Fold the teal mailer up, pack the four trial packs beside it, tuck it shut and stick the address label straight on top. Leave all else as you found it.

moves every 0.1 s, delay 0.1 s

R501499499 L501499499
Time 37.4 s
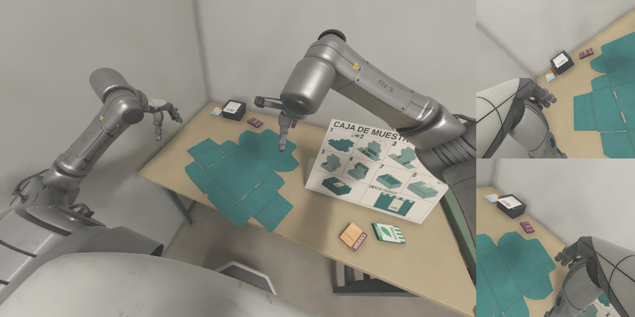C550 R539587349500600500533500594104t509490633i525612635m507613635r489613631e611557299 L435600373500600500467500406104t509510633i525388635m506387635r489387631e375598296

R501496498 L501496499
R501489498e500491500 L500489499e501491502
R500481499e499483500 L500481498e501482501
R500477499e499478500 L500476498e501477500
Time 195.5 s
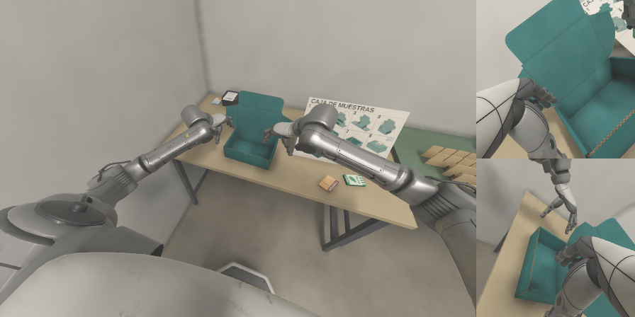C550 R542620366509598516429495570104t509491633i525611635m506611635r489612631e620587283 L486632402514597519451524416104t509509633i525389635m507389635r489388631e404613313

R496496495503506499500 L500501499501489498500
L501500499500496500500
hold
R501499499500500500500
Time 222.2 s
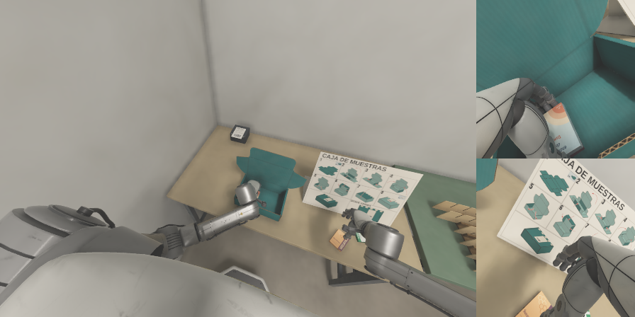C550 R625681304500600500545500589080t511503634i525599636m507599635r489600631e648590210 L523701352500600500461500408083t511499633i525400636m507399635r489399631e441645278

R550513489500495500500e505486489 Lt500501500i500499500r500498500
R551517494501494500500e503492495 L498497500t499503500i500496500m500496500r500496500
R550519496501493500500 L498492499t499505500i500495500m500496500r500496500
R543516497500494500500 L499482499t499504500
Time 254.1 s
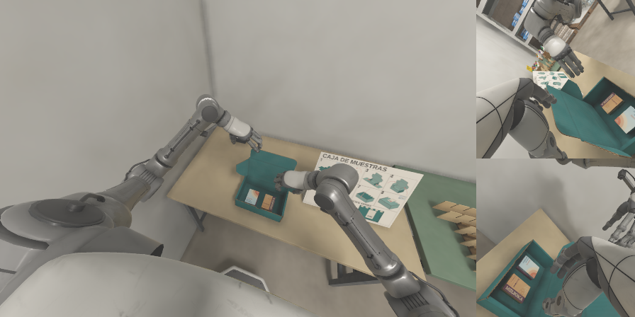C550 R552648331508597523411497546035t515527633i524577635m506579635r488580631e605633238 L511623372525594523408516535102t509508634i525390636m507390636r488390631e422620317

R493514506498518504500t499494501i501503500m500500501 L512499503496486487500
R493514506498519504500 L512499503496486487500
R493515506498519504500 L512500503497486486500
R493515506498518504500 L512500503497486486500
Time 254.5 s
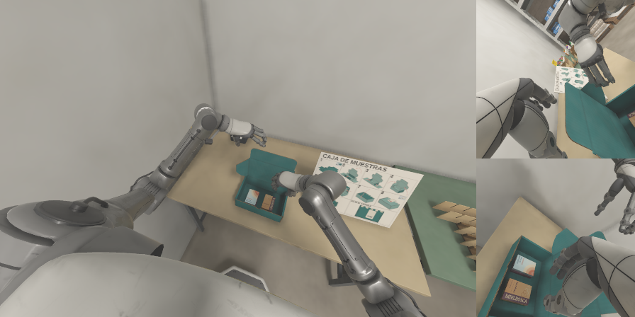C550 R548655334507598517428494569039t514524634i525578635m506578636r488580631e593640235 L516623375538589524408536514102t509508634i525390636m507389636r488390631e426628309

R493514506499518504500m500500499 L511500503496486487500e520521476
R493515506499519504500 L512500503496486487500e523520475
R494515506498519504500e484505498 L512501503496486487500e524519474
R494515506498518504500e498500502 L513504501497486487500e525518471
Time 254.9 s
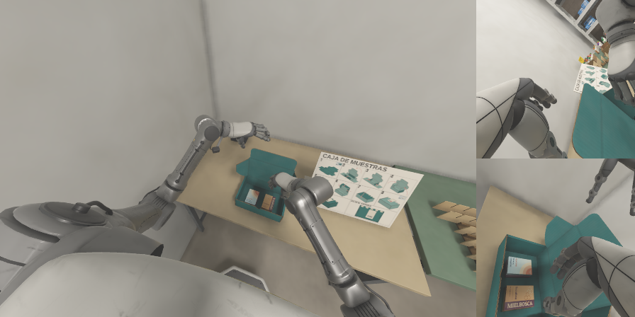C550 R545661337504599512449492586040t514523634i525579635m506578635r488580631e582643233 L522623377550582527416554492102t509508634i525390636m507389636r488390631e435636298

R495515506498518504500e503499504 L512509500497487488500
R494517506498518505500e500499504 L509517496498492492500e509511476
R493522505499517505500e499500503 L505524494500496497500e492505485
R494535503499512503500e495502497 L501528493
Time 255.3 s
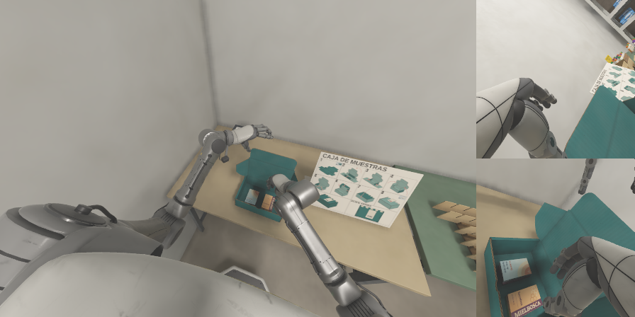C550 R542670340499600507477493597040t514523634i525579635m506578635r488580631e582643235 L526630377557576532427564478102t509508634i525390636m507389636r488390631e438641288

R497548501500506501500e500501495 L500528494
R500554499e505499496 L501529495
R502551498e502500496 L502529496
R501532498 L501518497
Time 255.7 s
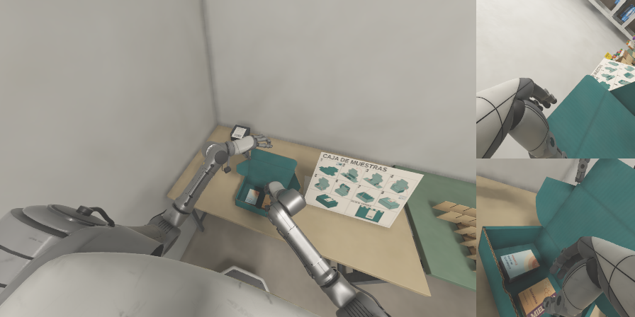C550 R541689341499600506483494598040t514523634i525579635m506578635r488580631e582643233 L526641375557576532427564478102t509508634i525390636m507389636r488390631e437643283

R500512499 L500506498
hold
R500499499
hold
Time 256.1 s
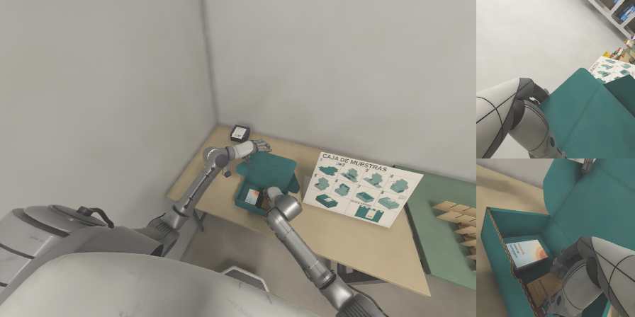C550 R541694341499600507483493598040t514523634i525579635m506578635r488580631e582644232 L526644375557576532427564478102t509508634i525389635m507389636r488390631e436643282

R501503499 L500499499500502500500i500502500
R500507499 L500499498501505499500
R500509499 L500499498501506499500
R499509500 L500498498501506499500i500499500
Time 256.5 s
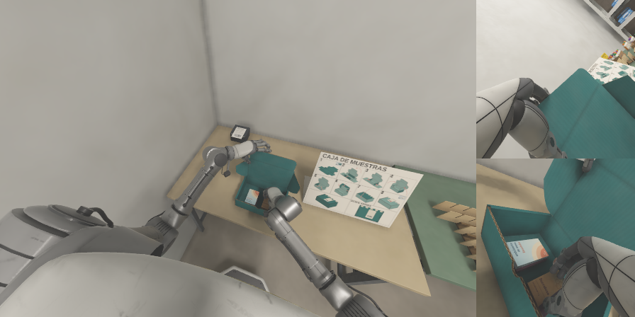C550 R541697341499600507483493598040t514523634i525579635m506578635r488580631e581644232 L526644374559575530426565482101t509508634i525391635m507389636r488390631e433642285

R500509499 L500498498501506500500
R501511498t500501500 L500499497501507500500
L499500497501511500500
R501511499 L499500496502516500500
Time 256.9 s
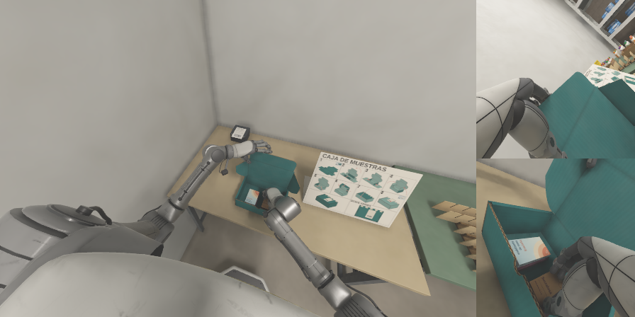C550 R541698342499600507482493598040t514523633i525579635m506578635r488580631e581644234 L527644374562575526425565490102t509508634i524390635m507389636r488390631e429639292

Rt500500501 L499500497503518500500
L499500496503519501500
L499501495503519502500i501501500
Rt500501501 L499501494504519503500i502501500
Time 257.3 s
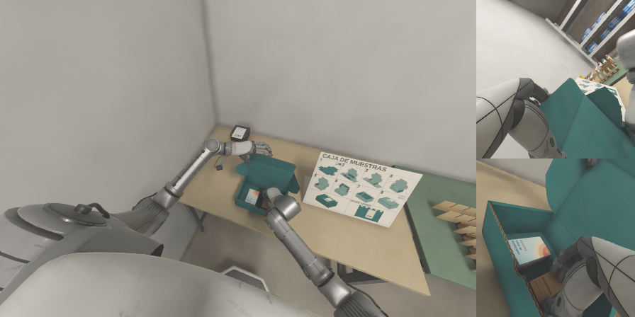C550 R542698342499600506482494598041t514522633i525579635m506578635r488580631e581644234 L526644372565575512424564511103t509508634i523389635m507389636r488390631e426633302

L499503494505519504500
L500504495506519506500
L499507494508518507500i503499500
Rt500501501 L499510493510517507500
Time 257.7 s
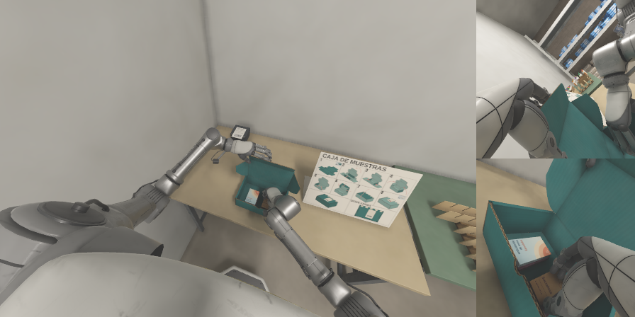C550 R542698342499600506482494598039t514523634i525579635m506578635r488580631e581644234 L525646369562579501426558534101t509506634i523389635m507389636r488390631e426627311

L499514493512515507500i505501501
Rt500499502 L500518493513514508500t500504499i505502501
L502519494511511512500i505503501
R501511498 L504515496508507516500t499506498
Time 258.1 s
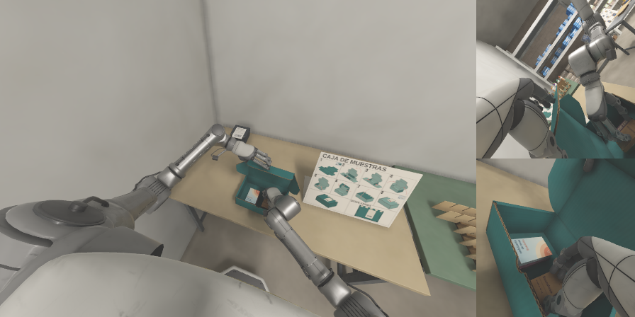C550 R542698342499600506482494598038t514525634i525579635m506578635r488580631e581644235 L524651366554584503429543555099t510504635i524389635m507389636r488390631e427624316

Rt499497501 L501507497503501518500i504502501
L496500497499495518500t499507498
L493496497498492517500m500501500
L492497497498492516500i500503501m500504501
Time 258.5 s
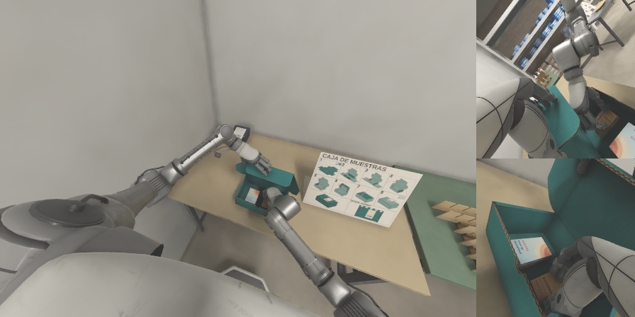C550 R541698342499600506482494598038t514524635i525579635m506578635r488580631e581644234 L522653364532595505420525554104t509508633i528389635m506385635r488390631e426620319

Rt499496500 L494499499499495511500t500503499i499503501m500507501
Lt500495501i497501500m500506501
L499502501500499502500t500489503i497502501m500507502
Lt500484504i497504501m500509502
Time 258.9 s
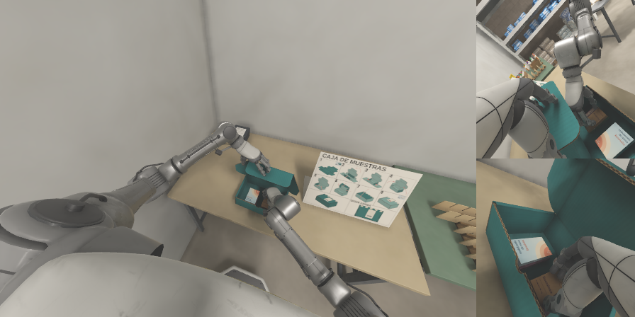C550 R541698342499600506482494598039t514524634i525579635m506578635r488580631e581644234 L520652364522598504415517549103t509507634i526392636m506383634r488389631e426619321

Rt499495501 Lt500501500i499497499m500508502
R502509497502501500500 Lm500509501
R503501495509503501500 Lm500510501
R504490494516504502500e496506469 Lm500512501
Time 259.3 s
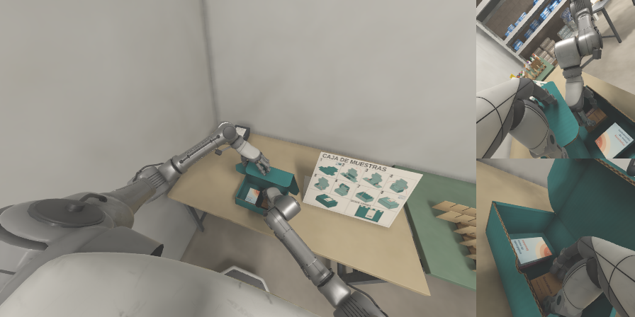C550 R541698342499600507483493598039t514524634i525579635m506578635r488580631e580645231 L520652363522598504415517549103t509506634i525390636m506383634r488389631e426619320

R503480491519503503500e497505463 Lm500513502
R500474488519500503500t500499500e496504463 L499502499m500513502
R497470484516496503500t500502499e503501468 Li500501500m500513502
R494467482511493502500t501503499e516497477 Lm500512502
